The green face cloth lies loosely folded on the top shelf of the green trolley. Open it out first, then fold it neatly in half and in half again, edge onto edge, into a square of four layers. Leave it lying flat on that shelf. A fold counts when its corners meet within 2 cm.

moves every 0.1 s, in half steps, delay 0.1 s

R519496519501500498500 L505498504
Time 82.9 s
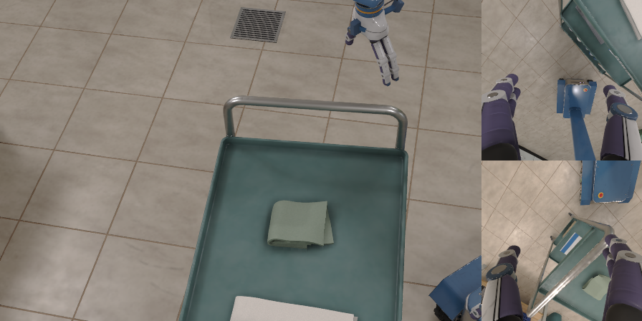C550 R548810582506600506553502415126t500425646i512574647m488574647e602733640 L587807405500600500447500585126t500575645i512426647m488426647e651708445

R510484519
R512496519500494500500
R498496516499486508500
R482492515496478516500
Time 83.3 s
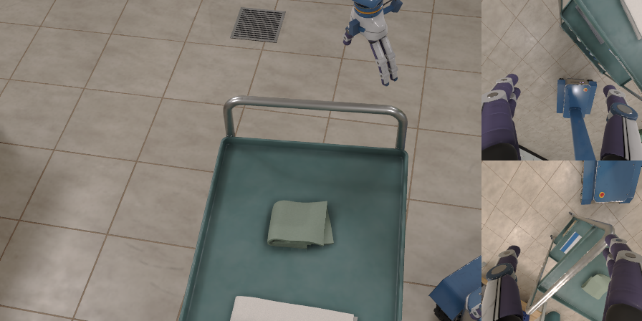C550 R546808581504600505556502417126t500425646i512574647m488574647e601729639 L586807405500600500447500585126t500575645i512426647m488426647e651708445

R467486509496468522500 L505496504
R452478504498456529500
R440470495500446536500
R431462486504436542500
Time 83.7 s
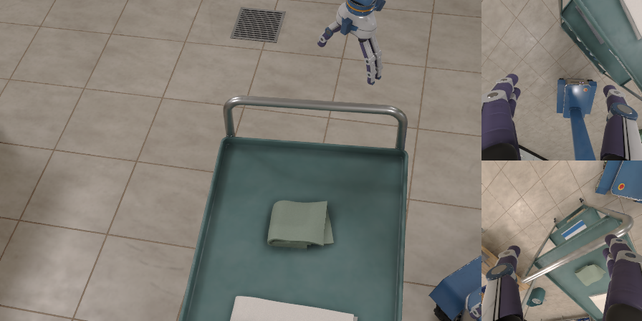C550 R533805579484599502575514435126t500425646i512574647m488574647e601725637 L586807405500600500447500585126t500575645i512426647m488426647e651708445

R426450475508426548500
R422438461513416552500
R423426447520406556500
R431414431528396563500
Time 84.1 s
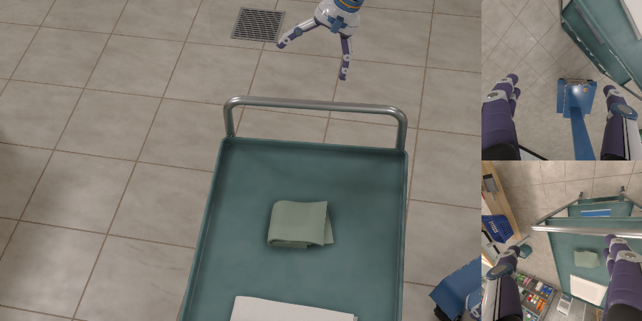C550 R513794569452587490587547487126t500425646i512574647m488574647e600716632 L586807405500600500447500585126t500575645i512426647m488426647e651708445

R447408417535392568500
R464406404544386573500
R485412401554384575500
R502424401569382580500
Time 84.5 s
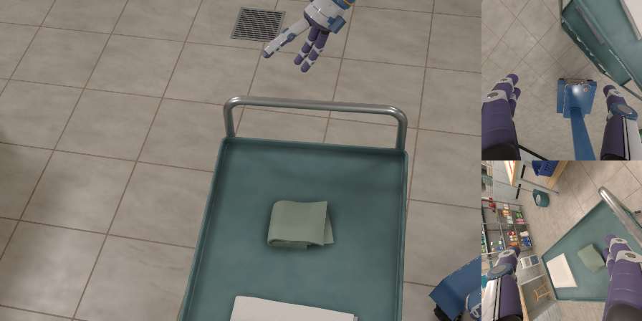C550 R501774548432563463534572560126t500425646i512574647m488574647e600705624 L586807405500600500447500585126t500575645i512426647m488426647e651708445

R515446412585384584500
R525472426599386585500
R527492442607388585500
R531508456609390582500
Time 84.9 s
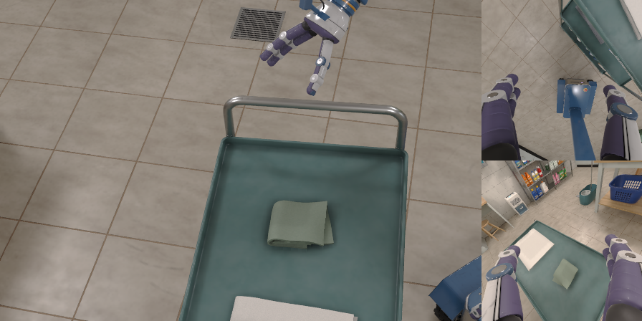C550 R504765527438555444438509578126t500425646i512574647m488574647e600695610 L586807405500600500447500585126t500575645i512426647m488426647e651708445

R532518465608390577500
R533526474603394567500
R533532480599396561500
R528534487595400555500
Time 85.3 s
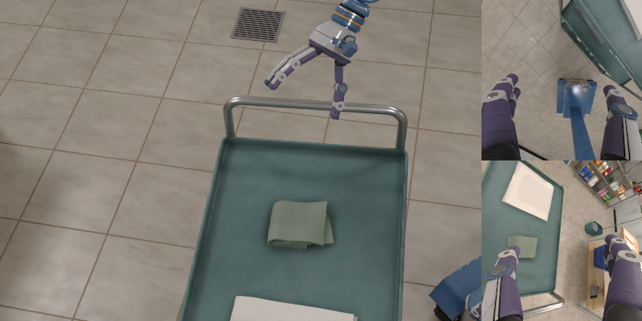C550 R510772517450568446425435487126t500425646i512574647m488574647e599688594 L586807405500600500447500585126t500575645i512426647m488426647e651708445

R526534492587406548500
R522532497581412542500
R516528502570422536500
R513522505564430529500
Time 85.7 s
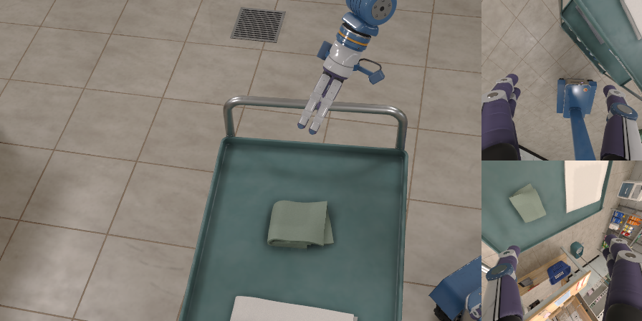C550 R515780514456581462485451414126t500425646i512574647m488574647e600685578 L586807405500600500447500585126t500575645i512426647m488426647e651708445

R511518506557438525500
R509514505544450518500
R504510506535460515500
R504506508526472511500
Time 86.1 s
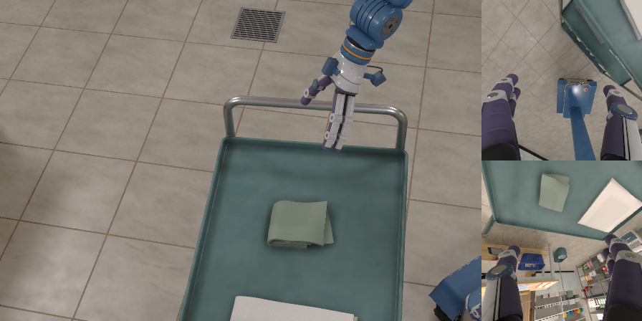C550 R516784514456586475532489406126t500425646i512574647m488574647e602685568 L586807405500600500447500585126t500575645i512426647m488426647e651708445

R504502508515484505500
R504500508506496502500
hold
R504498506
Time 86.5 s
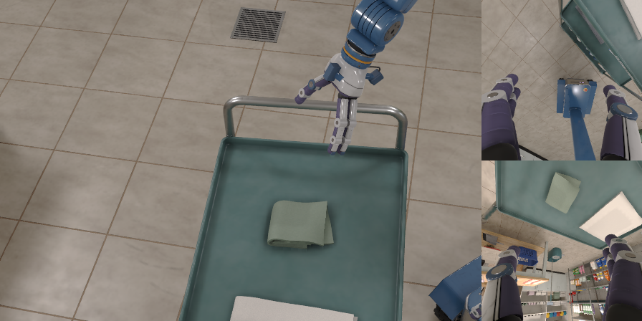C550 R516785515455587479542500409126t500425646i512574647m488574647e602685565 L586807405500600500447500585126t500575645i512426647m488426647e651708445

hold
hold
hold
hold
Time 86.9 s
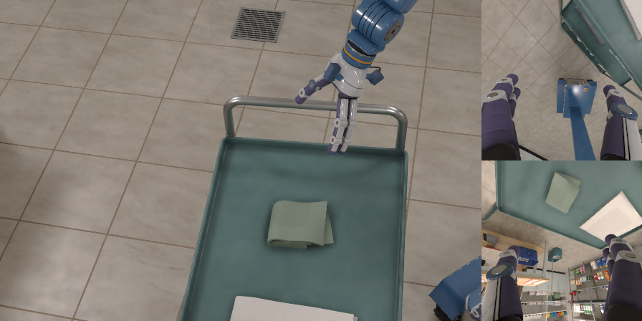C550 R516785514455587479542499409126t500425646i512574647m488574647e602685565 L586807405500600500447500585126t500575645i512426647m488426647e651708445

R505496508
hold
hold
hold
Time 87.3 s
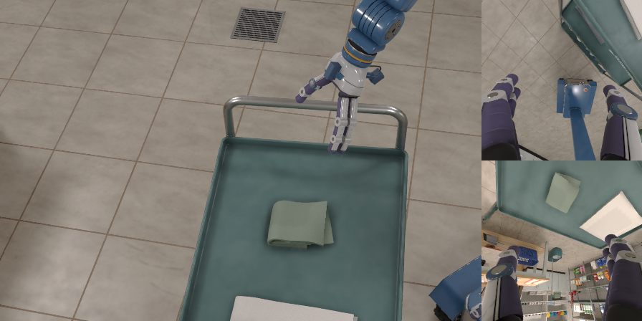C550 R516785515455587479542499409126t500425646i512574647m488574647e602685566 L586807405500600500447500585126t500575645i512426647m488426647e651708445

R504500506 L505500504
R504508506e474536472 L505506504e478560486
R504518506e474548472 L506516502e478572486
R504528506e474560472 L504528501e478584486
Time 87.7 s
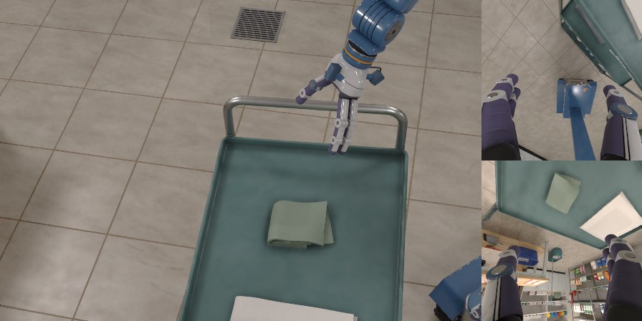C550 R516786515455587479542499409126t500425646i512574647m488574647e602686565 L586808405500600500447500585126t500575645i512426647m488426647e651709445

R502536505e474566472 L503536503e478592486
R502546505e472572471 L505544504e478596486
R504550506e470574470 L505550504e476600485
R504546506e472574471 L506548502e478598486
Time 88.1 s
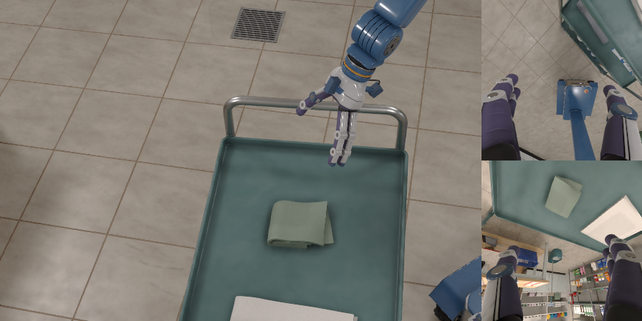C550 R516796515455587479542499409126t500425646i512574647m488574647e602694565 L586817405500600500447500585126t500575645i512426647m488426647e651717445

R504540506e473570473 L504540501e479594486
R504534506e475568474 L506532502e479588486
R504536506e475568474 L505534504e479590488
R504540506e473570473 L505540504e479592488
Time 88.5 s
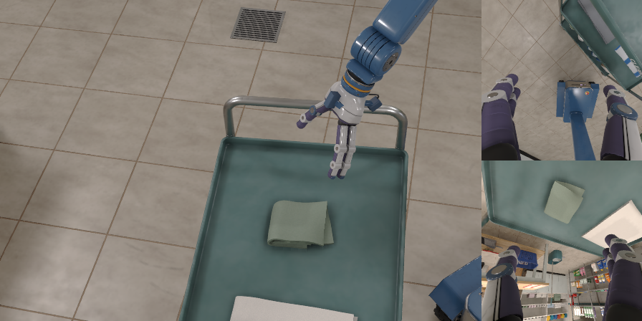C550 R516805515455587479542499409126t500425646i512574647m488574647e601703565 L586826405500600500447500585126t500575645i512426647m488426647e651726445

R502538505e475568474 L503538503e479590488
R502538505e475568474 L506536502e479590486
R504538506e475568474 L506536502e481588487
R504540506e475568474 L505540504e479592488
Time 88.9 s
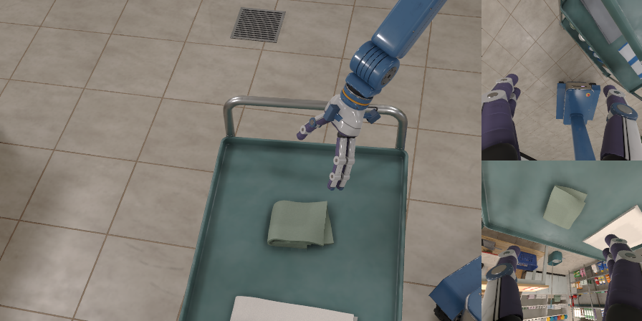C550 R516814515455587479542499409126t500425646i512574647m488574647e601712565 L586835405500600500447500585126t500575645i512426647m488426647e651735445

R504538506e477568475 L505538504e479590488
R502536505e477566475 L503536503e481588489
R502536505e477566475 L504536501e481588487
R504538506e477568475 L506538502e481590487
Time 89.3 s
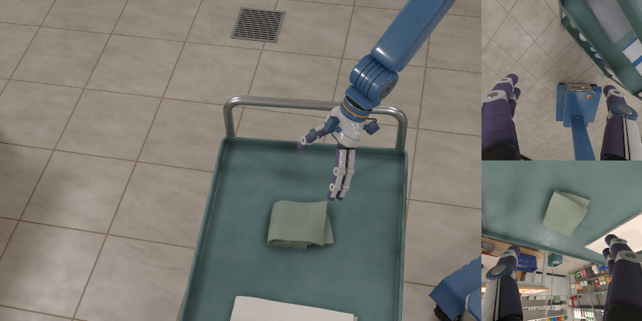C550 R516822515455587479542499409126t500425646i512574647m488574647e601720565 L586844405500600500447500585126t500575645i512426647m488426647e651744445

R504540506e477568475 L506538502e481590489
R504540506e477568475 L505538504e481588489
R502538505e477568475 L503538503e481588489
R502532505e479564475 L503532503e481586489
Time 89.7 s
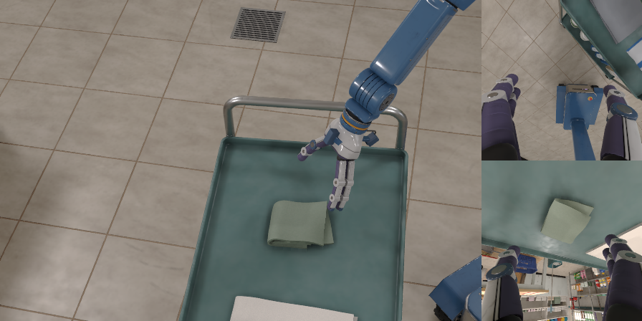C550 R516831515455587479542499409126t500425646i512574647m488574647e601730565 L586853405500600500447500585126t500575645i512426647m488426647e651753445

R505524504e482558479 L503524503e483578489
R505512504e480546478 L506512502e483566489
L506502502
hold
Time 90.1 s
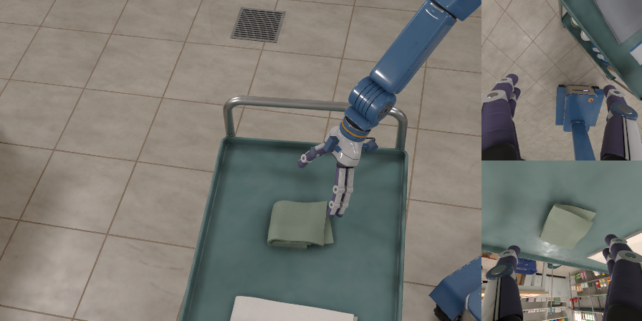C550 R516836515455587479542499409126t500425646i512574647m488574647e602736565 L586857405500600500447500585126t500575645i512426647m488426647e651760445

R504500506
hold
hold
R499504502503500499500t500510500i500490500m500490500
